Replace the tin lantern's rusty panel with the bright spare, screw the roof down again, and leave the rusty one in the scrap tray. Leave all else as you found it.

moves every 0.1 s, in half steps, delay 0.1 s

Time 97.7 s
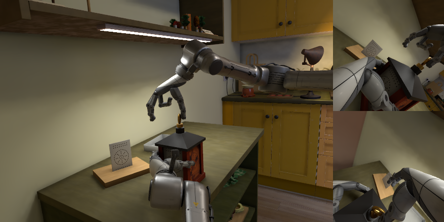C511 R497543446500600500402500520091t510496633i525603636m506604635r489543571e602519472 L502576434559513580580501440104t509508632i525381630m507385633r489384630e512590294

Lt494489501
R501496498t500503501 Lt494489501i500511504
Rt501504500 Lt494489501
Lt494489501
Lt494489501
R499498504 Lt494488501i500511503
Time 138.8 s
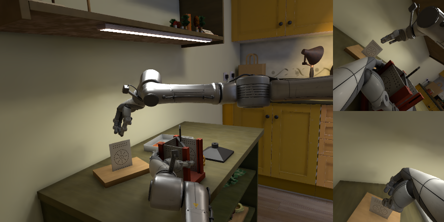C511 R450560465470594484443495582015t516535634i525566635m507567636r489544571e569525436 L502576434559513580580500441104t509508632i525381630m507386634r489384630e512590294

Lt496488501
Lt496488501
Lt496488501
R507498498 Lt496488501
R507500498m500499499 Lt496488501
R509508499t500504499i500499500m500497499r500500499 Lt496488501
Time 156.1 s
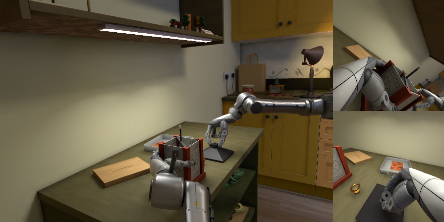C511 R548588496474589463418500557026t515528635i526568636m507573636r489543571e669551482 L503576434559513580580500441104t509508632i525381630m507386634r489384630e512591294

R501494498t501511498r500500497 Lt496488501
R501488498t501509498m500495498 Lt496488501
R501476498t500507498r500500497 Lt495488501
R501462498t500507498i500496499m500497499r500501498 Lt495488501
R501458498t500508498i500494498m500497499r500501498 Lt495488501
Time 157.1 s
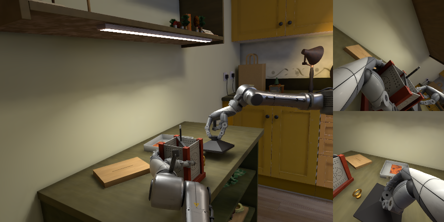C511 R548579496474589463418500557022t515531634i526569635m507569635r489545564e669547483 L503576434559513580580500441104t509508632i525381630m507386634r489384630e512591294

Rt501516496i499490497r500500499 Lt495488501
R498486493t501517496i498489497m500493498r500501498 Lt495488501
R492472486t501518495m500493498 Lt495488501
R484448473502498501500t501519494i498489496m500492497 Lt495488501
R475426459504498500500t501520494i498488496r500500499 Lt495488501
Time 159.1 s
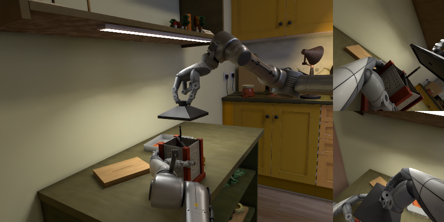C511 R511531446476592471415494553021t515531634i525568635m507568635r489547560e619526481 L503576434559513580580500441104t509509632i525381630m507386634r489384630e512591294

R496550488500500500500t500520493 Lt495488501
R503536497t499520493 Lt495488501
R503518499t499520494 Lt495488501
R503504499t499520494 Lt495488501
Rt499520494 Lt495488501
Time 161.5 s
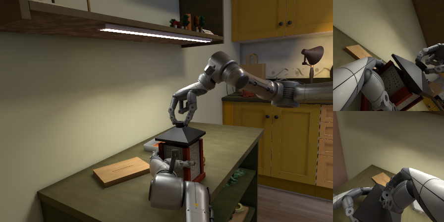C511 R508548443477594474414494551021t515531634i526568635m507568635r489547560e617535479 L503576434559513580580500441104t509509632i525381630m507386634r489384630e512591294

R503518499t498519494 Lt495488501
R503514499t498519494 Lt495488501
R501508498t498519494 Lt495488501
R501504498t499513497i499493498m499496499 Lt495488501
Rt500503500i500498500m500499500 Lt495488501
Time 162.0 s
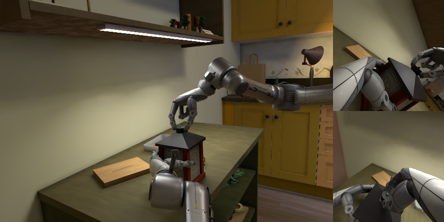C511 R508552443477594474414493551021t515531634i526568635m507568635r489547560e618539479 L503576434559513580580500441104t509508632i525381630m507386634r489384630e512591294

Rt500499500i500501500m500501500 Lt495488501
Lt495488501
Ri500501500m500501500 Lt495488501
Rt500499500i500501500m500501500 Lt495488501
Rt500497500i500504500m500504500 Lt495488501
Rt499496500m500504500 Lt495488501
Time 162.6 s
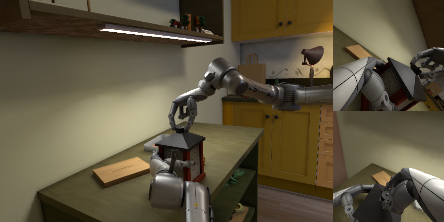C511 R508552443477594474414494551025t515529634i526571636m507570636r489547560e618539479 L503576434559513580580500441104t509508632i525381630m507386634r489384630e512591294

R503498499t500497500r500499501 Lt495488501
Rt500500499m500502500r500498505 Lt495488501
Rt500501500r500497507 Lt495488501
Rr500497507 Lt495488501
Rr500499506 Lt495488501
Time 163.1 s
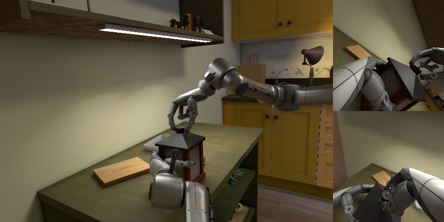C511 R508553443477594474414494551031t515526634i526574636m507574636r489544566e618539479 L503576434559513580580500441104t509508632i525381630m507386634r489384630e512591294

Rt500501500 Lt495488501
Rr500500503 Lt495488501
R503494499t500498500i500502500m500502500 Lt495488501
R503482499t499496500i500504500m500504500 Lt495488501
R506466502t500498500i500502500m500502500 Lt495488501
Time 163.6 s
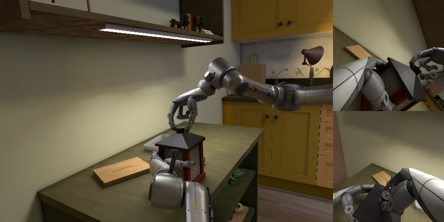C511 R508552443477594474414494551033t515526634i526575636m507575636r489543571e618539479 L503576434559513580580500441104t509508632i525381630m507386634r489384630e512591294

R512450513504496500500 Lt495488501
R525448531508490496500 Lt495488501r501508502
R539470551512482496500 Lt495488501
R550502565515478495500e564482523 Lt495488501
R555534569517476495500 Lt496488501m499505500
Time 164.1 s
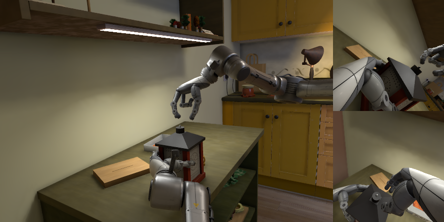C511 R514544451482596478410492542036t514525634i526576636m507577636r489543571e622531482 L503576434559513580580500441104t509508632i525381630m507386634r489384630e512591294

R553556564517476494500 Lt496488501r500508502
R546578555517474494500 Lt496488501
R538586548517474494500 Lt496488501m500504501
R532594540519474494500 Lt496488501
R526596533517476494500 Lt496488501
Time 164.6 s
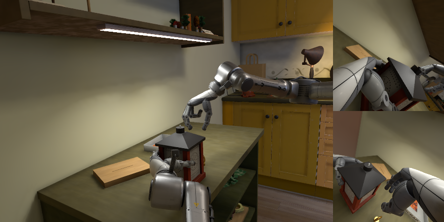C511 R526561466490599490402493520036t514525634i526576636m507577636r489543571e639535485 L503576434559513580580500441104t509508632i525381630m507386634r489384630e512590294

R519594524517478495500 Lt496488501
R513584516514482497500 Lt496488501
R508562507509488499500 Lt496488501
R506538502504494500500 Lt496488501
R503514499 Lt496488501
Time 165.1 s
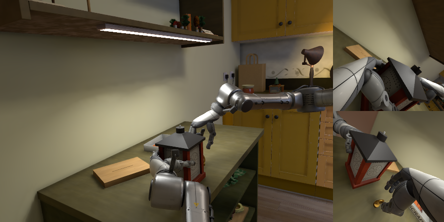C511 R529582472494600500400494503036t514525634i526576636m507577636r489543571e644543484 L503576434559513580580500441104t509508632i525381630m507386634r489384630e512590294

Lt496488501
Lt496488501
Lt496488501
Lt496488501
Lt496488501
Lt496488501
R501498496 Lt496488501
Lt496488501
R501498498 Lt496488501
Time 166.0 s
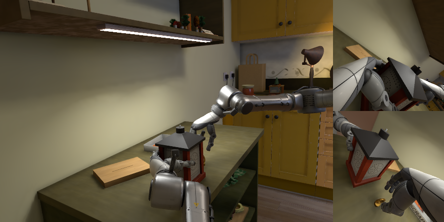C511 R529583471494600500400494503036t514525634i526576636m507577636r489543571e645544484 L503576434559513580580500441104t509508632i525381630m507386634r489384630e512590294

Lt496488501
Rt500501500i500498500m500499500 Lt496488501
R501502498i500499500 Lt496488501
R503510499t500505499i499497499m500497499r500500499 Lt496488501
R503522499t500502500i500498500m500498500r499500500 Lt496488501
R503532499i500498500r499500500 Lt496488501
R503538499t500504499i500497499m500498499r500500499 Lt496488501
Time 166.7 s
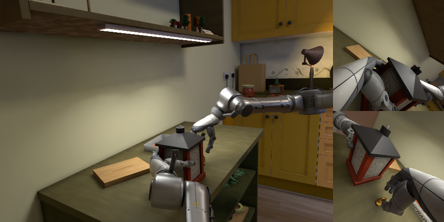C511 R529586472494600500400494503030t515528634i526573635m507574635r489543571e645545484 L503576434559513580580500441104t509508632i525381630m507386634r489384630e512590294

R501540498t500501500i500499500m500499500r501500500 Lt496488501
R501536498t500502500i500499500m500498500e497516497 Lt496488501
R503534499t500504500i500498500m500497500r500500498 Lt496488501
R503526499t500500501i500501500m499500500r500500501 Lt496488501
R503518499m500501500 Lt496488501
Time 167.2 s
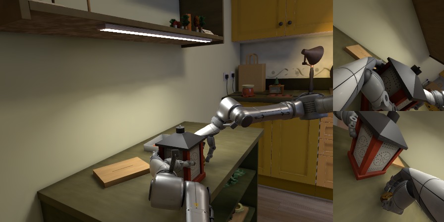C511 R529596472494600500400494503024t515531634i526571635m507571635r489543570e645550483 L503576434559513580580500441104t509508632i525381630m507386634r489384630e512591294

R501508498 Lt496488501
R501502498t500499500 Lt496488501
Rt500503500i500498500m500498500 Lt496488501
Rt501505500i500496500m500495500 Lt496488501
Ri500496500 Lt496488501
R501502498500500500500t501506500i500496500m500495500 Lt496488501
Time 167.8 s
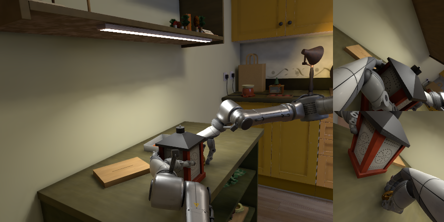C511 R530597472495600500400495503025t515530635i526571635m507571635r489543572e645552482 L503576434559513580580500441104t509508632i525381630m507386634r489384630e512591294

Ri500496500m500496500 Lt496488501
Rt500504499i500499500m500499500 Lt496488501
Rt501509498i499497499m500497499r500500498 Lt496488501
Rt501511497i499496499m500496499r500500497 Lt496488501
R501500498t501510498r500500497 Lt496488501
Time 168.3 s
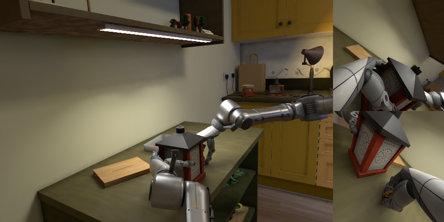C511 R530597472495600500400495503016t516534635i526567635m507566635r489543571e645551482 L503576434559513580580500441104t509508632i525381630m507386634r489384630e512591294

R501494498t501509498r500500497 Lt496488501
R501486498t501509498i500495499r500500497 Lt496488501
R501470498t500508497r500500497 Lt496488501
R501458498t500507498i499496499r500500497 Lt496488501
R501458498t500505499i499497499m499498499r500500497 Lt496488501
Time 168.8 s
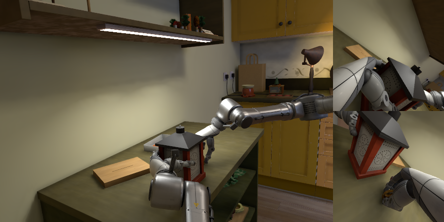C511 R529595472495600500400495503014t516536635i526567636m507565635r490543566e645550483 L503576434559513580580500441104t509508632i525381630m507386634r489384630e512591294

R501470496t500506499r500501498 Lt496488501
R501484498t500507498i499496498m500497498r500501498 Lt496488501
R503494499t500507498i499496499 Lt496488501
Rt500506498m500498499r500502499 Lt496488501
Rt500508498m500497499 Lt496488501
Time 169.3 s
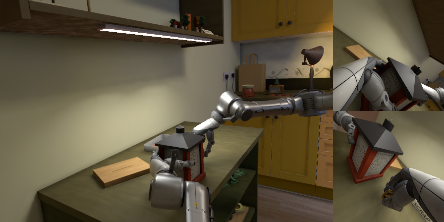C511 R529589472495600500400495503014t516536635i525567635m507565635r489544563e645547484 L503576434559513580580500441104t509508632i525381630m507386634r489384630e512591294

R501492498t500509498i500495499r499501499 Lt496488501
R501480496t500509498r499501499 Lt496488501
R502460494t500508498r500501498 Lt496488501
R504434489498500499500t499506498i499497499m500498499 Lt496488501
R502412484t499505498i499498499r500499500 Lt496488501
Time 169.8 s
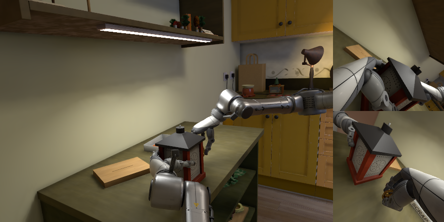C511 R530586471495600500400495503014t516536635i526567636m507565635r489547561e645545484 L503576434559513580580500441104t509508632i525381630m507386634r489384630e512591294

R498400478t499504499m500499500r500499502 Lt496488501
R491398471t499505499i500497499r500498503 Lt496488501
R483400466498500499500t500508498i499495499m499497499r500500502 Lt496488501
R477404459t500509497r500500499 Lt496488501
R467410452498500499500t500509497m500496498r500501498 Lt496488501
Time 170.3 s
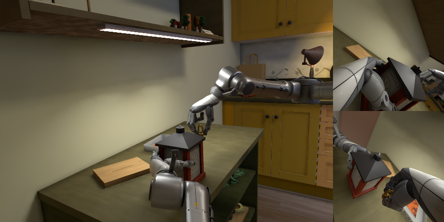C511 R528562466495600499400495503014t516536635i526567635m507565635r489545563e640533486 L503576434559513580580500441104t509508632i525381630m507386634r489384630e512591294

R461418445498500499500t499508498i499494498e434454488 Lt496488501
R450430439t499508498e421454482 Lt496488501
R445444435498500499500t499508498e417466476 Lt496488501
R443464434t499509498 Lt496488501
R449484441t499509498r500501499 Lt496488501
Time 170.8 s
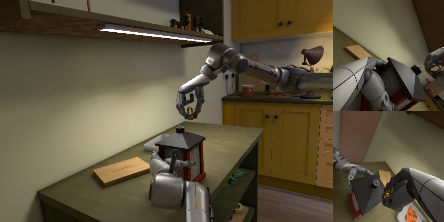C511 R516543452496600497400496503014t516535634i525566635m507564635r489546561e623522483 L503576434559513580580500441104t509508632i525381630m507386634r489384630e512591294

R463502456t499509497 Lt496488501
R479514475t499509497 Lt496488501
R493514489t499508498i500496499 Lt496488501
R501508496t499509498i500495499r500499500 Lt496488501
Rt499509498 Lt496488501
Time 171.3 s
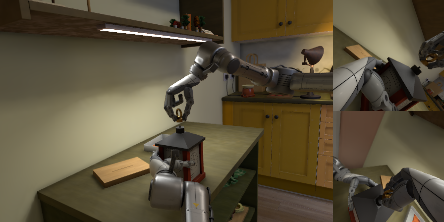C511 R507543443496600497400496503014t516536634i526566635m507564635r489547560e612522478 L503576434559513580580500441104t509508632i525381630m507386634r489384630e512591294

Rt499509497 Lt496488501
Rt499507498i499497499m500498500 Lt496488501
Rt499505499r500500501 Lt496488501
Rt499505499r500499502 Lt496488501
Rt499505499i499497499r500499503 Lt496488501
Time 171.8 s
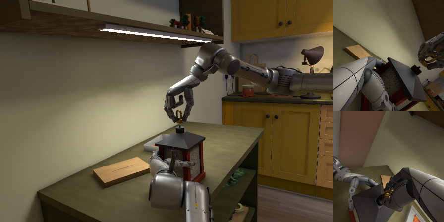C511 R508544443496600497400496503014t516536635i526567636m507565635r489546560e612523478 L503576434559513580580500441104t509508632i525381630m507386634r489384630e512591294

Rt499504498i499498499m500499499r500499503 Lt496488501
R504500500t500504499r500499503 Lt496488501
Rt500504499r500499503 Lt496488501
Rt500506498i500497499m499498499 Lt496488501
Rt500510498i500495499m499497499r500501500 Lt496488501
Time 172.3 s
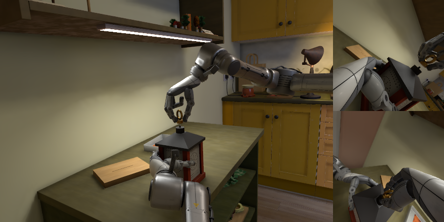C511 R508544443496600497400496503015t516535635i525567635m507565635r489544565e613523478 L503576434559513580580500441104t509508632i525381630m507386634r489384630e512591294

Rt500510498m500496499r500501498 Lt495488501
Rt500509498m500496499r500501497 Lt495488501
R502500501t500508498r500501497 Lt496488501
R502504501t499506498i499497499m500498499 Lt496488501
R503508499t499504499 Lt496488501
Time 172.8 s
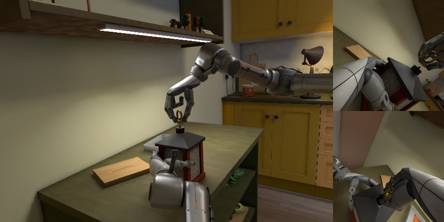C511 R508544443495600497400496503013t516536635i526566636m507565635r489545563e613523478 L503576434559513580580500441104t509508632i525381630m507386634r489384630e512591294

R503510497t499503499i499498499m500499499r500499501 Lt496488501
R503508499t499503499r500499503 Lt496488501
R503506499t500504499m500499500r500499504 Lt496488501
R503504499t500505499i499497500 Lt496488501
Rt500502500i500499500m500499500r500500499 Lt496488501
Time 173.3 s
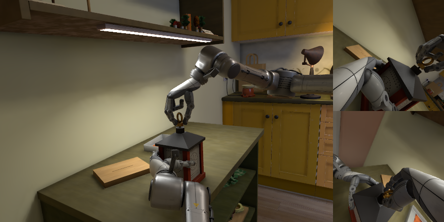C511 R508547443495600497400496503015t516535635i526567635m507565635r489545565e613524478 L503576434559513580580500441104t509508632i525381630m507386634r489384630e512591294

Rt500499500i501500500m500500499r500500497 Lt496488501
Ri500501500m500501500 Lt495488501
Rt500499500 Lt495488501
Rt500499500i499502500m500502500 Lt496488501
Rt500498500i500503500m500503500 Lt496488501
Rt499494500i500506500m500506500r500500502 Lt496488501
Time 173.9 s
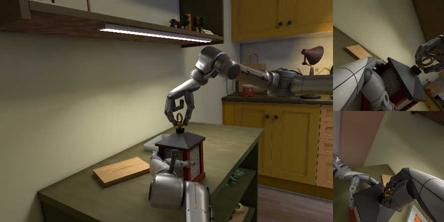C511 R508547443496600497400496503017t516534635i526568636m507566635r489545563e613525478 L503576434559513580580500441104t509508632i525381630m507386634r489384630e512591294

Ri500504499r500499505 Lt496488501
Rt500497499r500499506 Lt496488501
Ri500499500r500499505 Lt496488501
Rr500500504 Lt496488501
Rt500499500i500500501m500501500 Lt496488501
